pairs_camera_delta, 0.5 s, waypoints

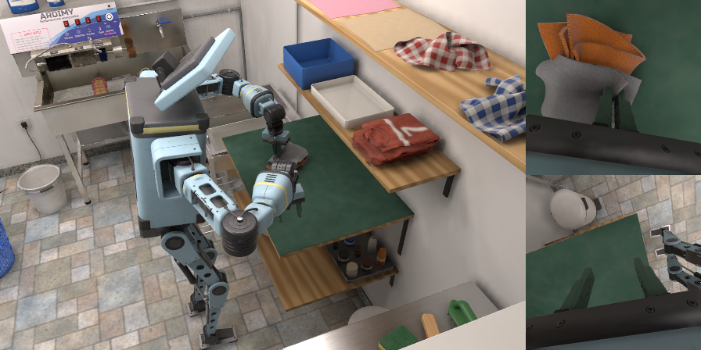R 94 144 1512, 13 75 65, -97 25 -9, 59. L 66 -91 1917, 9 78 62, -90 -21 39, 6. Base. Camera 2092, -5 -77 -64

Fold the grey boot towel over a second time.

R: position x=+0 y=+0 z=+0 | L: position x=+11 y=+5 z=-2 grip=-6 | base forward=+0 left=+0 turn_left=+0.0
